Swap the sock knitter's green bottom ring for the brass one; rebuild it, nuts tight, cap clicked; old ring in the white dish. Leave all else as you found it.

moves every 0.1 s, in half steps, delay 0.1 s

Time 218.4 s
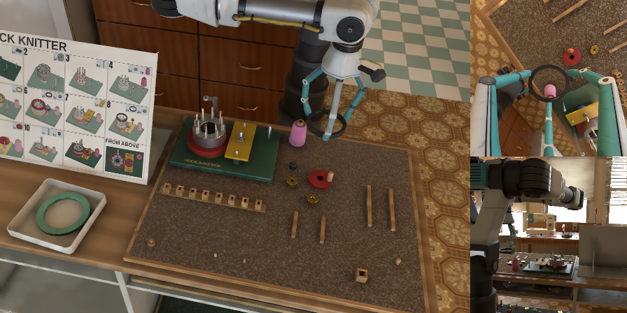C547 R554663439501600499407500464086t500452699i543525699m457525699e467595460

R377482507503480501500
R377488507501480502500
R377490508501480502500
R377490508501480502500
R377488507501480502500
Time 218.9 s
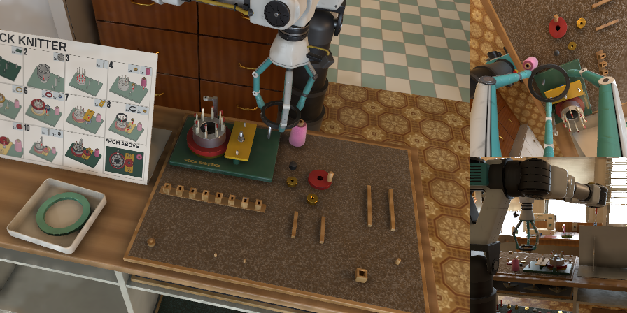C547 R529661440501600500413500452086t500452699i543525699m457525699e449592473

R377488507500480500500
R377488507500480500500
R379490508501482502500
R390496508501484502500
R408502506501486502500
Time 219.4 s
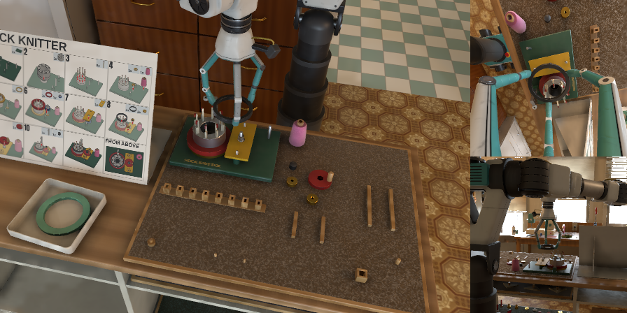C547 R501659441501600500421501439086t500452699i543525699m457525699e432590494

R439514503501490502500
R469522503i481492498
R490518502
hold
R503500501
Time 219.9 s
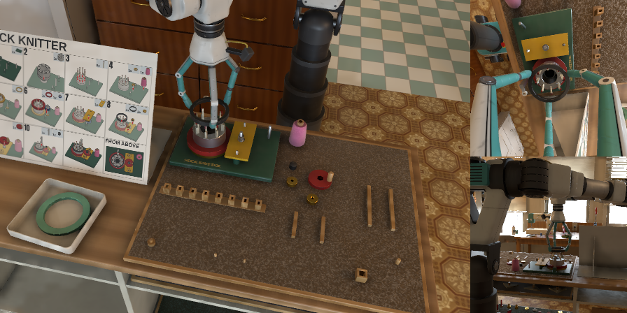C547 R490662442500600500424500435086t500452699i543526699m457525699e427590504

hold
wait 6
R503498501i481490498m520490498
R502500499
hold
R503504501m521490497
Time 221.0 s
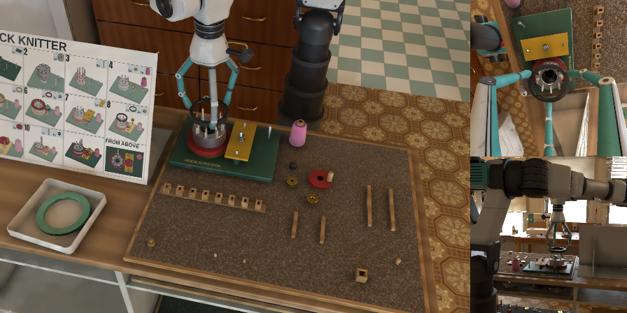C547 R490663442500600500424500435086t500452699i543526699m457525700e427590503

R503508501e495496508
R503510501
R503510501
R503510501
R503512501
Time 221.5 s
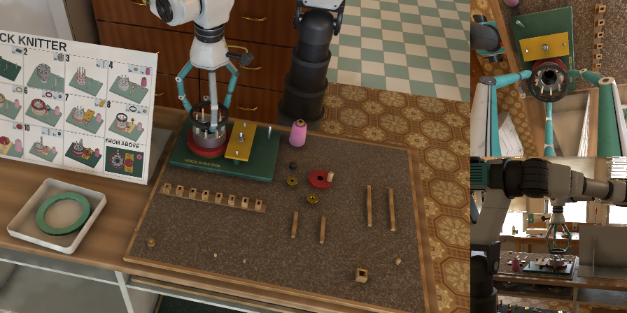C547 R491665442500600500424500435086t500452699i543526699m457526699e427590503

R503512501
R503512501
R503512501
R503512501
R503512503
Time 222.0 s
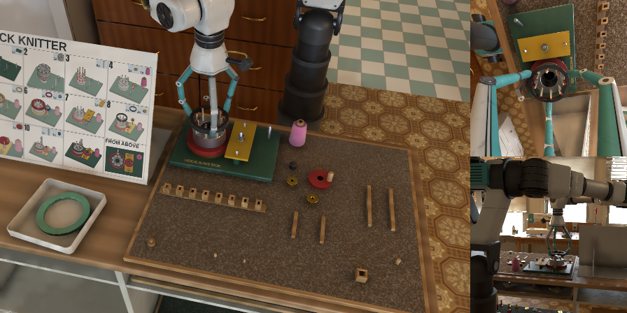C547 R490669441500600500424500435086t500452699i543526699m457526699e428591503

R503512503
R503512503
R503512501
R503510501497500499500
R503510501
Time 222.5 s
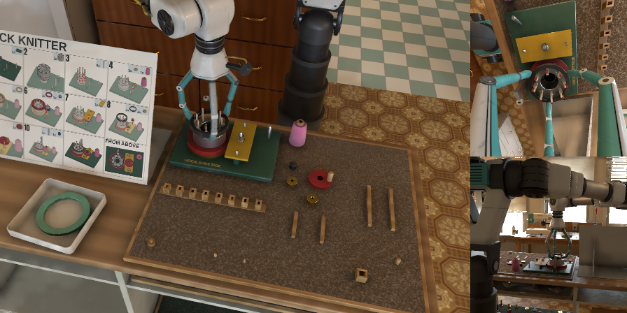C547 R491671442500600500424500435086t500452699i543526699m457526699e428592503

R503512501
R503512501
R503512501
R503512501
R503508501
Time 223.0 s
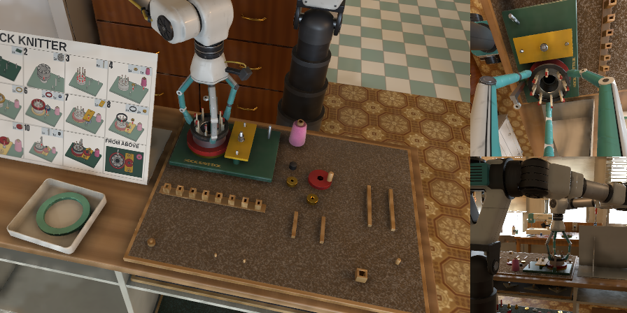C547 R491675442501600499424500435086t500452699i543526699m457526699e428594504

R503504501
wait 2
Rt500506499i490496499m510495499
R503498501t500499500i500500501m500500501
R503496501i501500500m499500500
R503494501t500499500i501501500m499501500
R503484501t500498500i501501500m499501500
R503470501t500497500i502501500m498501500
R503452501t500491500i507503500m494503500
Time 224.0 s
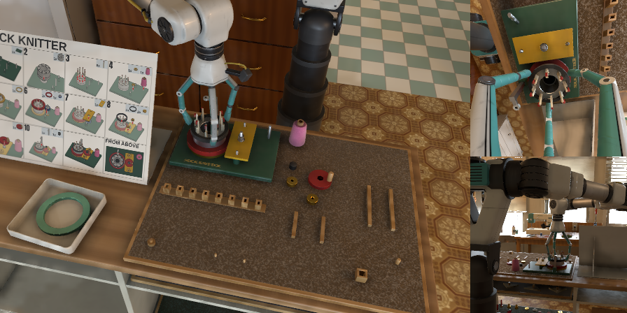C547 R491674441501600499424500435092t500449699i545527700m454527700e428593504

R501442502i505502500
R501446502m497501500
R503458501i501500500
R503476501
R503488501
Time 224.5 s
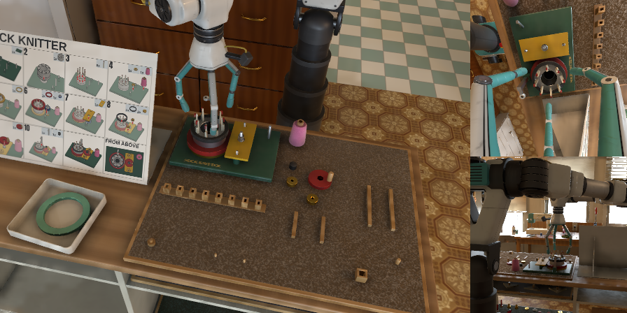C547 R490664441501600499424500435105t500441699i551529700m449529700e427590504

hold
hold
hold
R508484499t500506500i496498500m505497500
R516474492t500512500i491495500m509495500
R540478477t500513500i490494500m510494500
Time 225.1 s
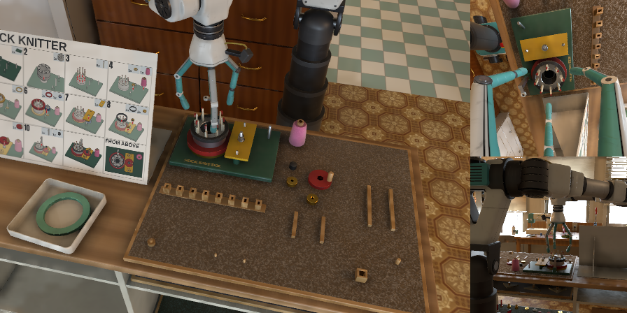C547 R491663441501600499424500435102t500443699i550529700m450529700e427590504

R564494460t500512500i490494500m510494500
R586510443t500512500i490494500m510494500
R599518434501502502500t500512500i489494500m510494500e564510402
R607522431t500511500i489494500m511494500
R608522429t500505500i495497500m505497500
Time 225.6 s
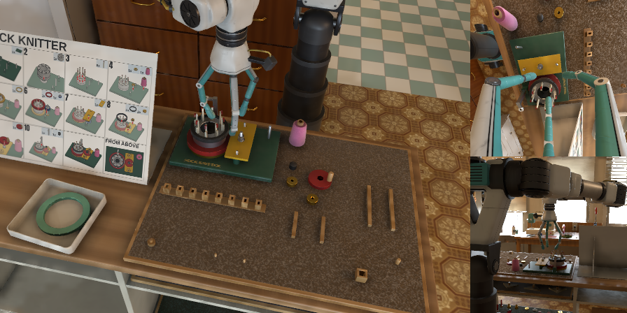C547 R504662432501600500424500435062t500465699i533519700m467519700e436591489

R608522429t500503500i496497500m504497500
R608522429t500504499i494496498m506497498
R608522429t500501501i498499500m502499500
R608524429t500499500
R608524429
